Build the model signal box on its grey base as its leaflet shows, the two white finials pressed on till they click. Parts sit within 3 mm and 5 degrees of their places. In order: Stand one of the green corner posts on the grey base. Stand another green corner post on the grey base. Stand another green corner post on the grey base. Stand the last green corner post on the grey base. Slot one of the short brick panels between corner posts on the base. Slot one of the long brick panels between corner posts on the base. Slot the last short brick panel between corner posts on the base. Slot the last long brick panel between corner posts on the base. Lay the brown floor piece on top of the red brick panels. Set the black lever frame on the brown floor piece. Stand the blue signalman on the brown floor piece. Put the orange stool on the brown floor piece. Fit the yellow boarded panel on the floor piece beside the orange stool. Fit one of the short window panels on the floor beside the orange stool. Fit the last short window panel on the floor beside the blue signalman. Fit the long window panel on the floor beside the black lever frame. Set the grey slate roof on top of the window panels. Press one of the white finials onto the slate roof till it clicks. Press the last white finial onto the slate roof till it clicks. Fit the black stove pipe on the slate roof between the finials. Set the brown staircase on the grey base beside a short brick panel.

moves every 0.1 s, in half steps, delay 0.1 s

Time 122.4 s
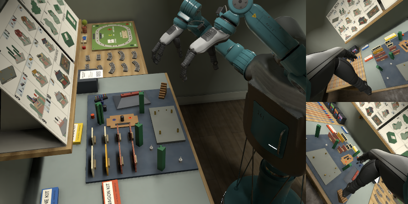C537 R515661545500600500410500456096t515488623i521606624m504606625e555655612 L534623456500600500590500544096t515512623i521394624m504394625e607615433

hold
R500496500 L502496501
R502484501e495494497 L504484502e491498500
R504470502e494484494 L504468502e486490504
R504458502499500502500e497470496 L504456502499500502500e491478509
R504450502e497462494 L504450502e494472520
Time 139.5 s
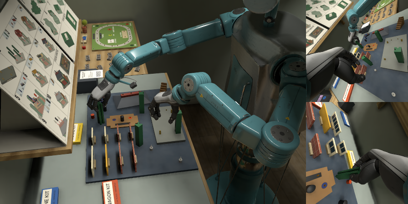C537 R441703516480596517424495435017t515529624i521561626m504562625e522655572 L508675464496600502585505448035t515478624i521428625m504428625e576641394

R529454504500506500500m500495498
R561452509500512500500e496494563
R585458515500518500500t502516495
R597466517501520498500
R603474518499520497500
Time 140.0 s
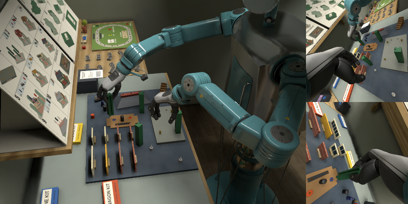C537 R454692518480596518418494443017t515529624i521560626m504562625e522654583 L508675464496600503585505447035t515478624i521428625m504428625e576641394

R605478519499522497500
R605482519501522498500
R606486518501522498500e506504519
R606490518501522498500e503506511
R608494518501522498500e504510502
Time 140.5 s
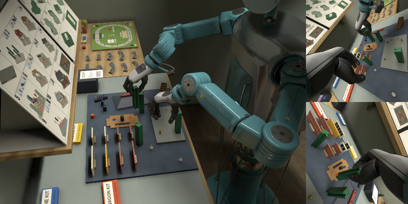C537 R482687523484597521409494459017t515529624i521560626m504562625e524656593 L508675464496600503585505448035t515478624i521428625m504428625e576641394

R608498518501522498500e500504496
R606502518501522498500e494482490
R604512517501522498500e486462484
R601522515501520498500e480434478
R579532512502516496500e482432475
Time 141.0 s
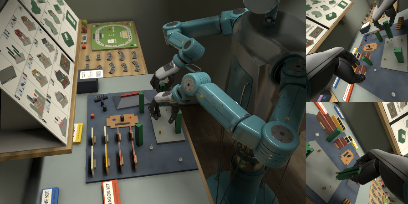C537 R510688527488597523403494477017t515529624i521560626m504562625e523654593 L508675464496600502585505448035t515478624i521428625m504428625e576641394

R547536509504512497500e488458480
R522532505e495484484
R508518502501502498500e498494495
hold
hold
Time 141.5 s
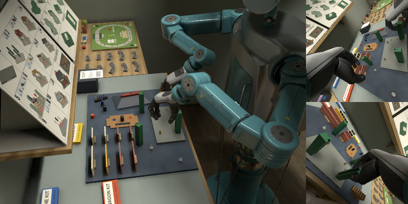C537 R520695529491596525401495484017t515529624i521560626m504562625e520645588 L508675464496600502585505448035t515478624i521428625m504428625e576641394

L500500500
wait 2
R498500499497502501500
R498500499496504503500e498488499
R497502501496506503500e497482496
R497502501496506503500
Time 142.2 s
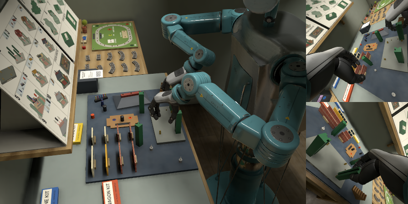C537 R519695529491597523401494487017t515529624i521560626m504562625e520643588 L508675464496600502585505448035t515478624i521428625m504428625e576641394

R500506500e497490496
R500512500e498486495
R500516500e498488495
R500518500e499490493
R500518500e499492493
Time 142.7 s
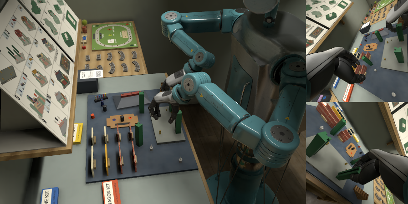C537 R519698529491597522401493488017t515529624i521560626m504562625e520640588 L508675464496600502585505448035t515478624i521428625m504428625e576641394

R500516500e499496497
R500512500e499498497
hold
R500502500
Rt503516496
hold
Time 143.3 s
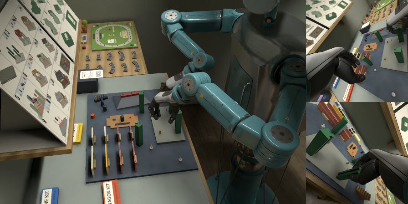C537 R519700529490597522401493488017t515529624i521560626m504562625e519639587 L508675464496600502585505448035t515478624i521428625m504428625e576641394

hold
R500500500t502508498i500494498m500497499 L505494473
Rt499500500i500499500m500500501e500488496 L509490448
Rt500499500i500501500m500501500 L511498440
Rt500499500i500502500m500502500 L508508450
Rt500499500i500502500m500503500 L504508471
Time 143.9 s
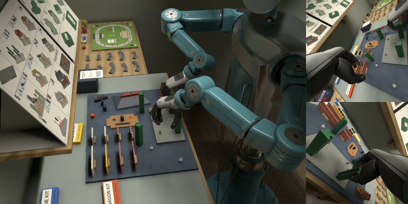C537 R519700529490597522401493488020t514527625i521561626m504563625e519637586 L510675454495600503585505448035t515478624i521428625m504428625e582640391

R500496500t500498500i500503500m500503500
R500480500t500493500i500511500m500508500e499472497
R498460499t501494500i500509500e500444496
R497444496500498500500t501497500e504422493
R493436487498494499500t501501500i500500499m500501500e509414496
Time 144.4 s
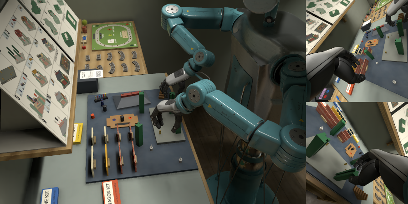C537 R519695529490597522401493488035t515521625i521571626m504571625e519632586 L510675452496600502585505447035t515478624i521428625m504428625e585640389

R474446464495484497500t500498500i500503499m500503500e510434503
R453462439490472497500
R443480424490466497500i500503500
R436490419488464496500
R437500417487462495500
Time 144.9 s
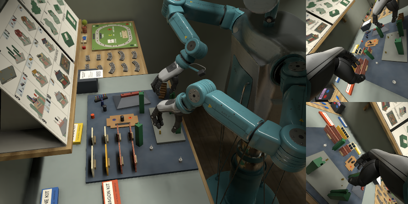C537 R509684515489598514405494468040t515519625i521574625m504574625e521619586 L510675452496600502585505448035t515478624i521428625m504428625e585640389

R436506419487462495500e496520486
R436512419489462494500e495522479
R437516417490462493500e494530472
R437522417490462493500e495534461
R439528423490464493500e497538453
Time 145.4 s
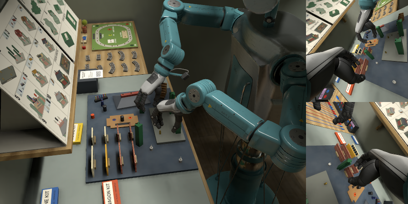C537 R493687493493600502421496439040t515519625i521574625m504574625e520624581 L510675452496600502585505448035t515478624i521428625m504428625e585640389

R454532442491474495500e499538459
R471536464495484497500e500534470
R488526485496492498500
L500500500
R498502499
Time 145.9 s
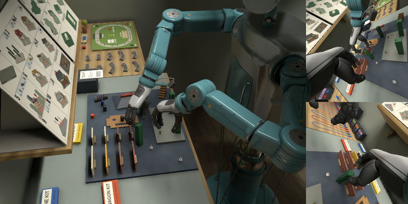C537 R484693482497600496433495426040t515519625i521574625m504574625e519632572 L510675452496600502585505447035t515478624i521428625m504428625e585640389

hold
hold
R502520501
R502540501502498501500
R502546501
R500538500t500504500i500498500m500497500
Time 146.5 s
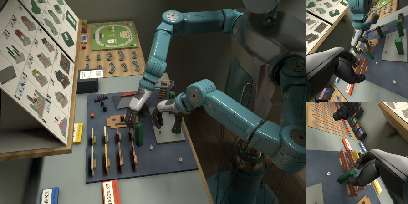C537 R484699482497600497433495426040t515519625i521574625m504574625e519636571 L510675452496600502585505448035t515478624i521428625m504428625e585640389

R500524500t500506500i500495500m500495500
R500512500t500506500m500495500
R500504500t500505500i500495500m500495500
Rt500505500i500495500m500495500
Rt500505500i500495500m500495500
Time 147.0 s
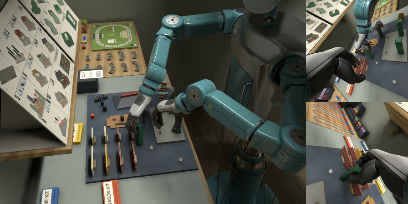C537 R484703482497600497433495426029t515525625i521569625m504569625e519638571 L510675452496600502585505448035t515478624i521428625m504428625e585640389

Rt500505500i500495500m500495500
Rt500505500i500495500m500495500
Rt500502500i500495500m500495500
Rt500504498i500498499m500499499
Rt501510497i500495498m500498498
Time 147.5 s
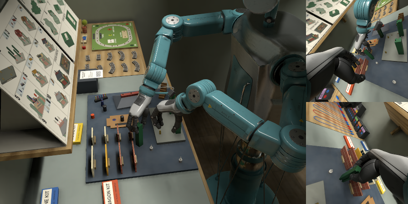C537 R484703482497600497433495426018t515529625i521563626m504562626e519638571 L510675452496600502585505448035t515478624i521428625m504428625e585640389

Rt501517495i499493497m501497498
R500498500t501517495i499491497m501495498
R504482502500504500500
R511464506500510500500t501515495i500490497
R523458512500520500500e499466511
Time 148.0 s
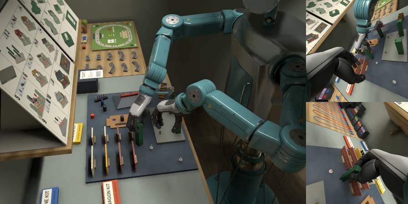C537 R485701482496600497432495427016t515532624i521563625m504563625e519636571 L510675452496600502585505448035t515478624i521428625m504428625e585640389

R533460520500530500500
R536464521500534500500
R538470522500536500500
R538474522500536500500
R538476522500536500500
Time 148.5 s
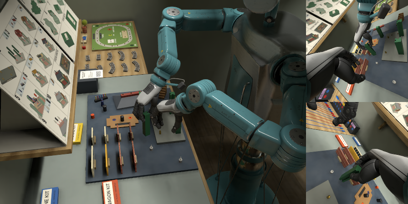C537 R492692487495600497416495446016t515532624i521563625m505563625e519630574 L510675452496600502585505448035t515478624i521428625m504428625e585640389

R538482522500536500500e502482488
R538490522500536500500e502484488
R535504519501534498500
R532516517501530498500
R523530512501520498500
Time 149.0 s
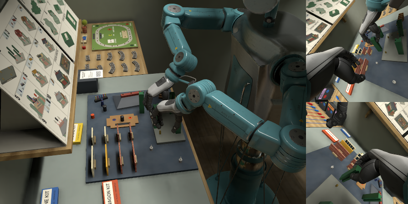C537 R502688493495600498403494476016t515532624i521563625m505563625e520627571 L510675452496600502585505447035t515478624i521428625m504428625e585640389

R512536507500510500500
R504526502
hold
hold
R500500500
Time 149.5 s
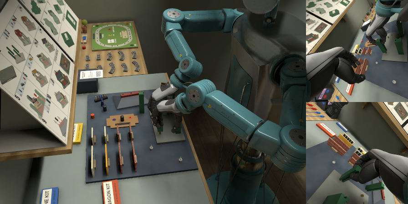C537 R505695494495600499401495485016t515532624i521563625m505563625e520631569 L510675452496600502585505448035t515478624i521428625m504428625e585640389

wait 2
R502502501502496501500t502514496
R501504503502494501500
R501508503501494503500
R502512501
R500516500500500500500
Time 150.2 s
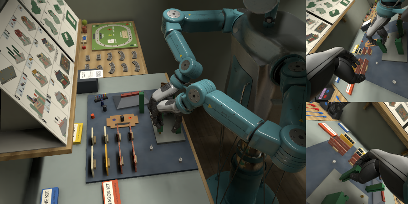C537 R506696495493600499402493482016t516532624i521563625m505563625e520632570 L510675452496600502585505448035t515478624i521428625m504428625e585640389

R500518500
R500520500
R500518500
R500510500e500500500
R500504500e500494500
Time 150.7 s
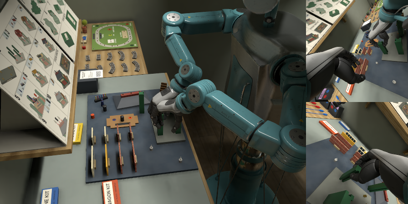C537 R506700495494600500402494482016t516532624i521563625m505563625e520634569 L510675452496600502585505448035t515478624i521428625m504428625e585640389

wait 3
R500500500t501507498i500495499m500497499
Rt500499500i500499500m500499500
R500500500i500501500m500501500
Rt500499500i500502500m500502500
Rt500499500i500503500m500503500
R500496500t500498500i500503500m500503500
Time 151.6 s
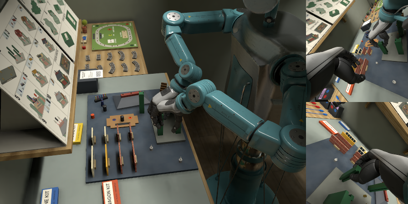C537 R506700495494600500402494482021t516530624i522566625m504565625e520633569 L510675452496600502585505448035t515478624i521428625m504428625e585640389

R500480500t500492500i500507500m500507500
R499460502i500505500 L498498504
R499444511500496500500 L494490520503496499500
R495440527500492500500 L487482543504492500500t500503500i500497500m500498500
R490444558500486500500e501458575 L478486572505486498500
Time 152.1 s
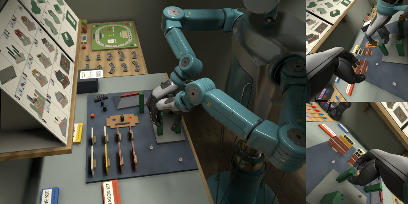C537 R505691496494600499402494480034t515522624i522571625m504572625e519630571 L509674454496600504586505449035t515478624i521428625m504428625e584640390

R484450586501480498500i499500500e506462612 L473496594506482497500i500498500
R482458603501474498500e518472636 L469506606507480495500e413504554
R481464610500472500500e533480639 L469512606509480496500
R481468610500472500500 L470514604510478498500
R481472610501474498500 L470518604510478498500
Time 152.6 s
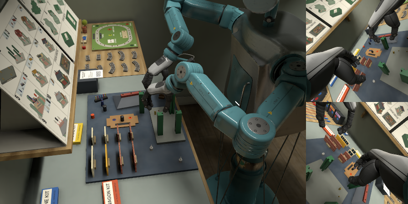C537 R501680520494600498408494460035t515522624i521571625m504572625e523621600 L502674480498599510593505465040t515481624i521426625m504426625e564641402

R480474611501474498500 L468520603510480498500
R480476611501472498500 L469522601510480498500
R480480611501472498500 L471524602510480498500
R479482613501472498500 L473526603510480498500e452516595
R480488611500472500500 L472530600509480500500e459514594
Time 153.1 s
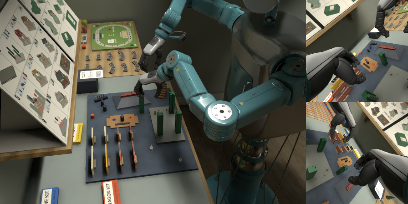C537 R496673550496600497421495439035t515522624i521571625m504572625e542623632 L494680508498598518598505483040t515481624i521426625m504426625e547647424

R482496608500472500500e570516553 L470530600509480500500e469518597
R487510581502478501500 L472536596509480500500e477524599
R492522550502486501500 L476540589509482500500e487524593
R496518520 L482544565506488501500e496524568
L488540536504492502500
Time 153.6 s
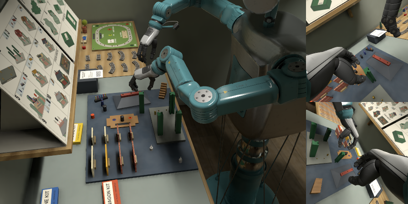C537 R492675571496600496434494425035t515522624i521571625m504572625e558628645 L486690534495597525600505502040t515481624i521426625m504426625e539652453

R501502498 L495526513
L498508504
hold
R500500500
hold
L501510498
L499528497500502500500
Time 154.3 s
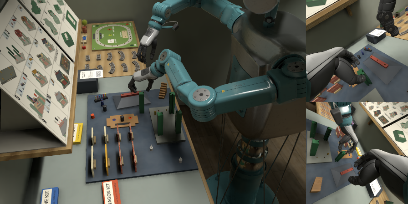C537 R492675571496600496434495425035t515522624i521571625m504572625e558628645 L485694536494596526600506504040t515481624i521426625m504426625e539655456

L498540499
L498540499
L500530500t500495500i500505500m500505500
L500518500
L500508500t500495500i500505500m500505500
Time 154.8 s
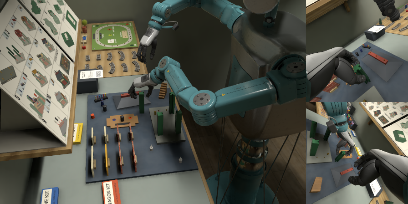C537 R492675571496600496434495425035t515522624i521571625m504572625e558628645 L485702536494596526600506503036t515479624i521428625m504428625e541659456

Lt500496500i500505500m500505500
Lt500496500i500505500m500505500
Lt500496500i500505500m500505500
Lt500496500i500505500m500505500
Lt500496500i500505500m500505500
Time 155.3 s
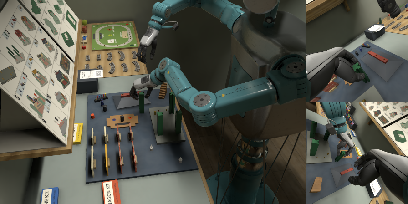C537 R492675571496600496434495425035t515522624i521571625m504572625e558628645 L485703536494596526600506503023t515473624i521435625m504435625e541659456

Lt500496500i500505500m500505500
Lt500497499i500502499m500501499
Lt501491497i500505498m500502498
Lt501485495i500508497m500503498
L501492498501502498500t501484495i500509497m501504498
